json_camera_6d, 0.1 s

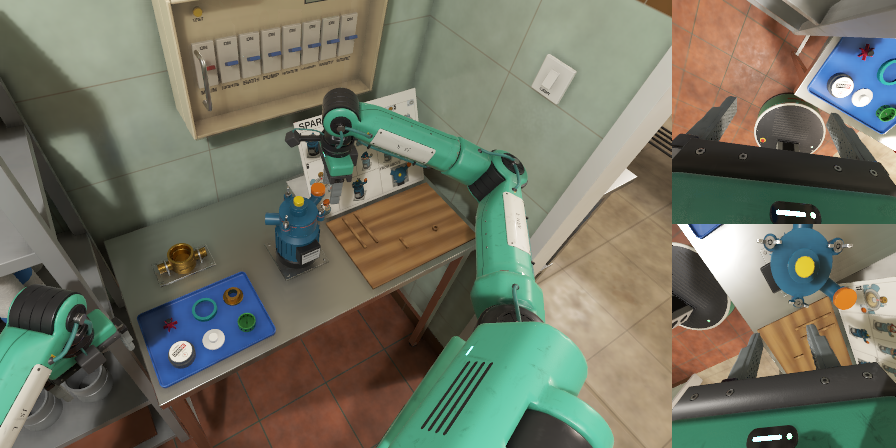R -11 -80 975, -10 63 77, -24 -76 60, 54. L -424 257 765, -9 63 77, 62 -57 54, 110. Base. Camera 996, 9 -63 -77
{"right": {"position": [-0.011, -0.080, 0.975], "rotation": [-0.965, 0.131, -0.227, -0.244, -0.764, 0.597], "gripper": 0.054}, "left": {"position": [-0.424, 0.257, 0.765], "rotation": [-0.777, -0.529, 0.341, 0.623, -0.566, 0.540], "gripper": 0.110}, "base": [0.000, 0.000, 0.000]}

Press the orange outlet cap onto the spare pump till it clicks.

{"done": true}
